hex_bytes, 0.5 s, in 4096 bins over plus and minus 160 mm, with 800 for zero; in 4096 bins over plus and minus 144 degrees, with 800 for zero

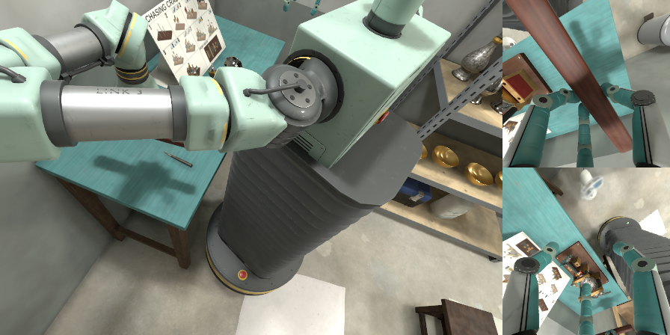R 230 350 912, 0 100 0, 10 0 -100, 94, tips 0 -55 152, 47 27 152, -47 28 153. L -178 500 425, 0 100 0, -25 0 -97, 27, tips 0 33 147, 11 -11 142, -11 -11 143. Base. Camera 1522, 15 83 54, 98 -18 0

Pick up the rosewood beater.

8008008008008008000008007B07DF85C8347E87A18347E9800800800800800800EB5800800800800800800800800800800800800
